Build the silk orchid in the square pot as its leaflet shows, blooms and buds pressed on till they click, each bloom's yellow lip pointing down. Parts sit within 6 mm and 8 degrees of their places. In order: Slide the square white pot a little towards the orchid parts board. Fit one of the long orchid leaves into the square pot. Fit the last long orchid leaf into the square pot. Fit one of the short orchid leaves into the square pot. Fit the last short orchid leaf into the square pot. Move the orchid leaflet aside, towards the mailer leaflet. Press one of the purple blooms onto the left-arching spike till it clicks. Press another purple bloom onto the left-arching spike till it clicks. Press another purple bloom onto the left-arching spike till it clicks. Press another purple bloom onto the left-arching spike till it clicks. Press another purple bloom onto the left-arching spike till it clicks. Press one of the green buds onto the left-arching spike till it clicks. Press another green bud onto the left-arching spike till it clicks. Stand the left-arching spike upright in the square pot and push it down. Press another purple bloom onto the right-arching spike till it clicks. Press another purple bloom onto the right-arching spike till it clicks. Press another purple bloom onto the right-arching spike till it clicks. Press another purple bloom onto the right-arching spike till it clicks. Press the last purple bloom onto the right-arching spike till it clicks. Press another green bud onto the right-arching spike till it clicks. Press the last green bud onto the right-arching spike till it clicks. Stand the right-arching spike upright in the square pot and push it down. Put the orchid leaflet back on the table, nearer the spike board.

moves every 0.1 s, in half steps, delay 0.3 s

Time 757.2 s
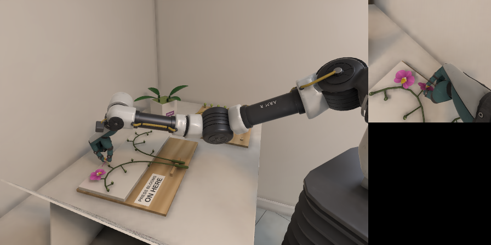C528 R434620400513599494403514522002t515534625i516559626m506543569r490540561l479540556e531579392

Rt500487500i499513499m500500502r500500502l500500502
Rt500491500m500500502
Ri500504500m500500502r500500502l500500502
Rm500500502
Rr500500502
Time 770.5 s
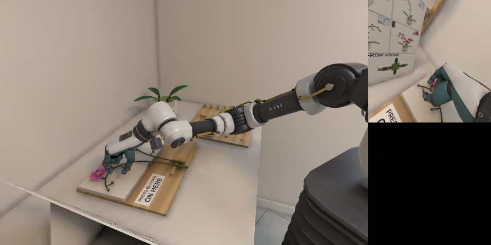C528 R455610369481598497406481473013t515527624i515567626m506544574r491540566l479539559e555587417

R525508451500476494500
R519510465499484496500
R512504480
R506500494499496499500
hold
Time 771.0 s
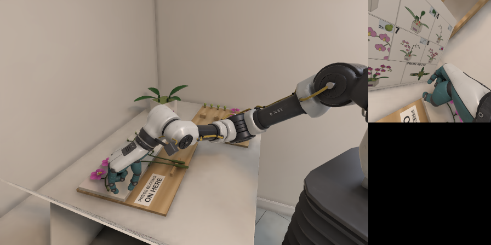C528 R463612355487599494414486451013t515527624i515567626m506544574r491540566l479539559e555593410

hold
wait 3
R503498497
hold
hold
R501496499
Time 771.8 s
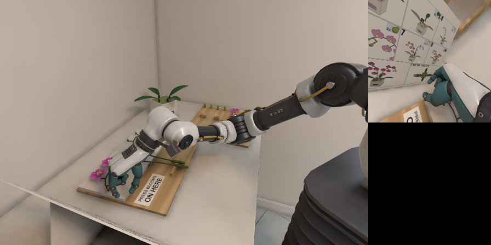C528 R464612354488599493415486450013t515527624i515567626m506544574r491540566l479539559e555593410

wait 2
B499500498
B497500491
B493500480
B489501468
B486501458
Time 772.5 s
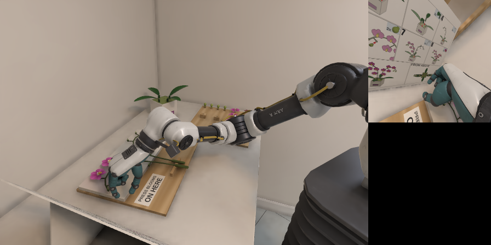C528 R464612355488599493414486450013t515527624i515567626m506544574r491540566l479539559e556593411

B482502448
B480502440
B477502433
B476502428
B474503422
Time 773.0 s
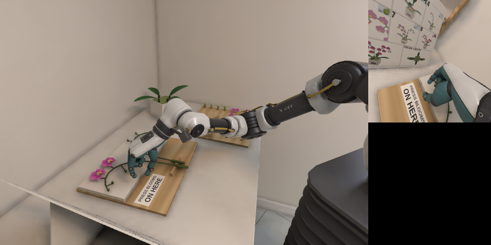C528 R478612385487599495407486465013t515527624i515567626m506544574r491540566l479539559e578593425

B473503419
B472503417
B472503418
B473503419
B474503424
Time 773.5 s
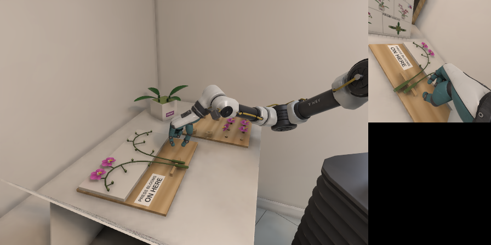C528 R507612425486599498402486489013t515527624i515567626m506544574r491540566l479539559e618593439

B475503428
B478502434
B481502441
B483502450
B486501460
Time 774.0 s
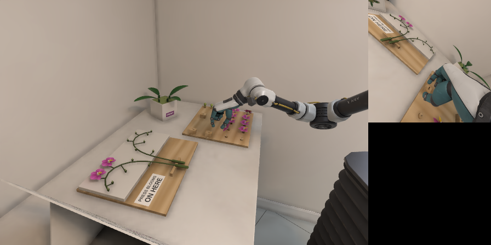C528 R551612459486599502403486517013t515527624i515567626m506544574r491540566l479539559e660593442

B490500471
B494500481
hold
hold
hold
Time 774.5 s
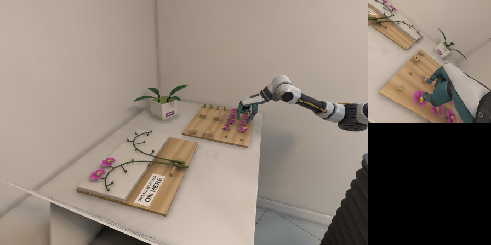C528 R579612472486599504406486532013t515527624i515567626m506544574r491540566l479539559e681593439

R502510498 B500500500
R506524498
R508536500
R504538500500502500500
R502534500
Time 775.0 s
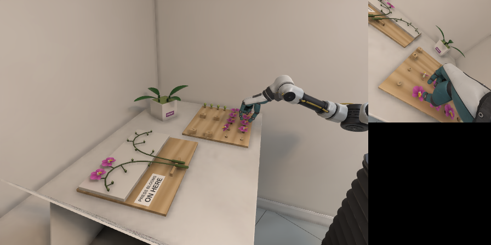C528 R580614473487599504406486533013t515527624i515567626m506544574r491540566l479539559e682594439

R500530498502502498500
R500522498
R500516498
R500506498
hold
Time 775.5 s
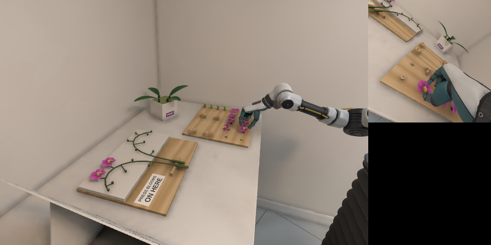C528 R581623473488599505407487534013t515527624i515567626m506544574r491540566l479539559e682598434

hold
hold
hold
hold
R502496500
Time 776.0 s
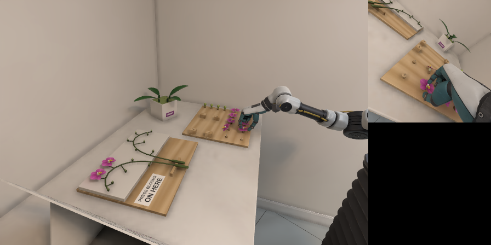C528 R581625473488599505407487534013t515527624i515567626m506544574r491540566l479539559e682599434

hold
R502496498
hold
hold
R500496498
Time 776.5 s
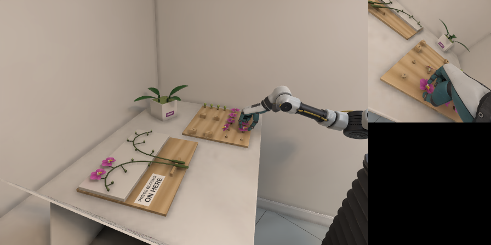C528 R581625473488599505407487534013t515527624i515567626m506544574r491540566l479539559e682598434

Rt500505500i500494500
R502496496
Ri501493500
Rt500501500i500497499
R502496498t500504499i501493498m500500499r499500499
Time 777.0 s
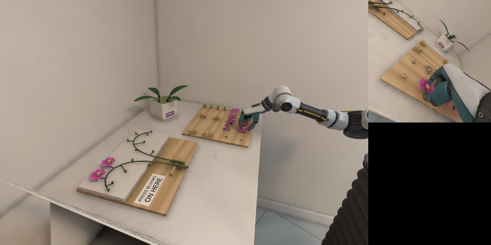C528 R581625473488599505407487534010t515529624i515564626m506544574r491540566l479539559e682598434

Rm500500497r499500497l500500498
Rr500500497
Ri501494499m500500497r500500497l500500497
Rm500500497r500501498l500501498
Rm500500497r500501498
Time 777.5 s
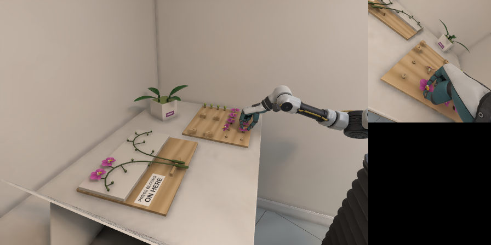C528 R581624473488599505407487534005t515532624i515562626m506544572r490540564l479539558e682598434

R502490498
R498478496
R476452493500504500500
R449432491500506500500
R417436489502510502500
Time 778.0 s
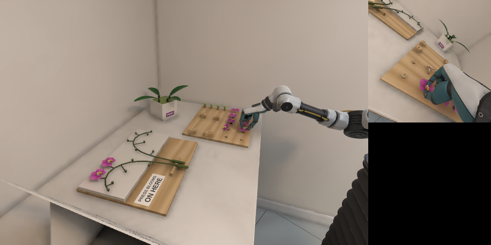C528 R581624473488599505407487534005t515532624i516561626m507544569r490541561l479540555e682598435

R395452486504510500500
R383468483504512500500
R381474481504512500500t501504499i500496499l500500499
R381482481504514502500
R383486481504512502500
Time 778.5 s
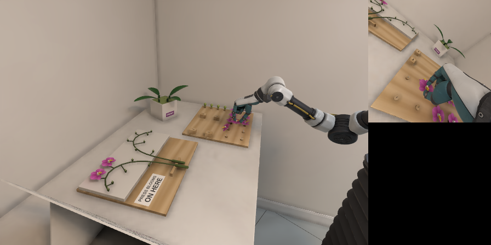C528 R564612471488599507409486540005t515532624i516560626m507544568r490541561l479540555e651602424

R393494482504510502500
R411500485504510502500
R435506490504508502500
R457508493
R480506497
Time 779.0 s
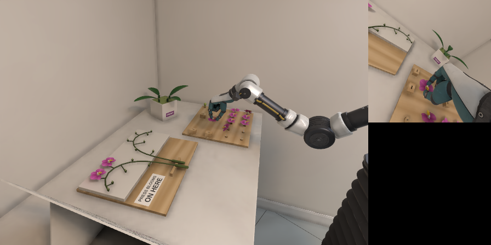C528 R536609468488599510413485548005t515532624i515560626m507544568r490541561l478540555e623592411

R494502498502502500500
hold
hold
hold
hold
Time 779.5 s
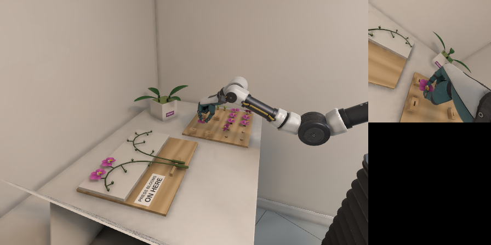C528 R528611467489599512415484550005t515532624i515560626m507544568r490541561l478540555e619589408

hold
hold
R504498498
hold
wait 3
B505504508
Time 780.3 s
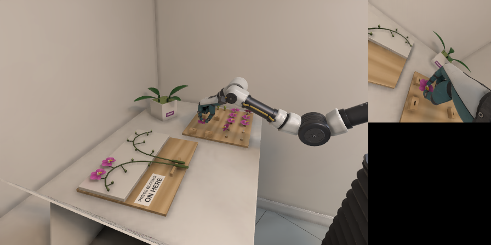C528 R528611467488599512415484550005t515532624i515560626m507544568r490541561l478540555e619590408

B514511521
B524519537
B532526549
B538531558
R496498498 B540532562
B539533563
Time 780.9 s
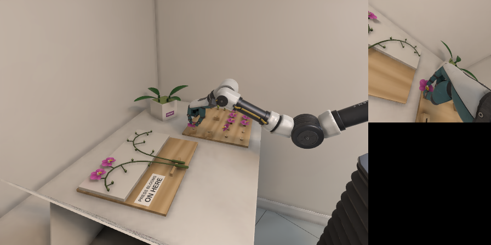C528 R506611449487599510411484542005t515532624i515560626m507544568r490541561l478540555e601589399

B536530557
B531525549
B523518536
B513511521
hold
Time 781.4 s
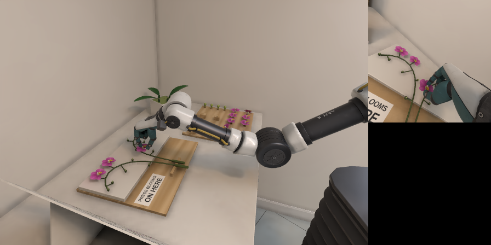C528 R461611402486599508404484522005t515532624i515560626m507544568r490541561l478540555e566590374

hold
hold
hold
hold
hold
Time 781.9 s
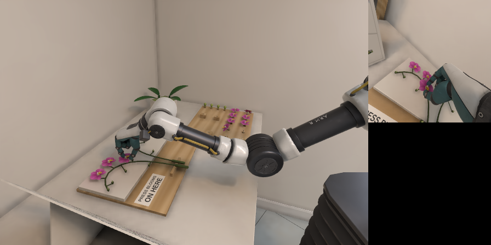C528 R456611394485599507403484519005t515532624i515560626m507544568r490541561l478540555e561590370

hold
hold
hold
hold
hold
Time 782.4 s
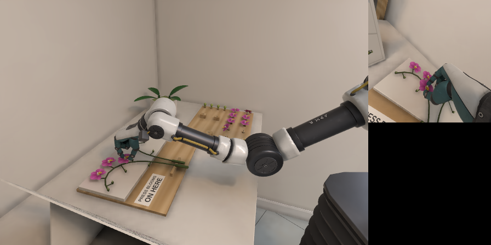C528 R455611393485599507403484519005t515532624i515560626m507544568r490541561l478540555e561589369

R502510494502500509500
R501524490502502515500
R501532490502502515500
R500522494
R501516496
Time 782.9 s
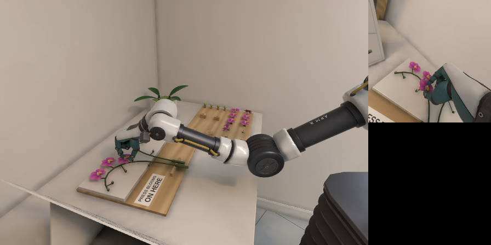C528 R455614393481598508404480519005t515532624i515560626m507544568r490541561l478540555e563592369

R502510499
R502508499
R502508499
R502510499
R502514499
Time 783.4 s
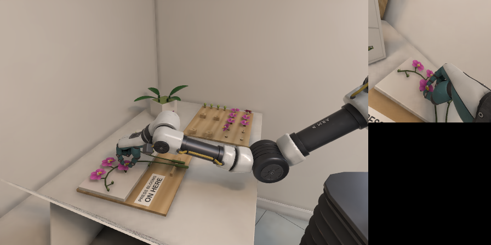C528 R455619392477597508405476520005t515532624i515560626m507544568r490541561l478540555e565595368

R502514499500500500500
hold
R503510497
hold
hold
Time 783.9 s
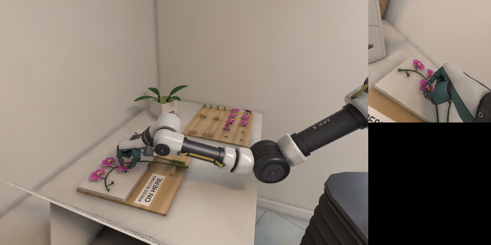C528 R455620392476597508405475520004t515533624i515560626m507544568r490541561l478540555e565595368

R502512499
R503518497
hold
hold
R502504499
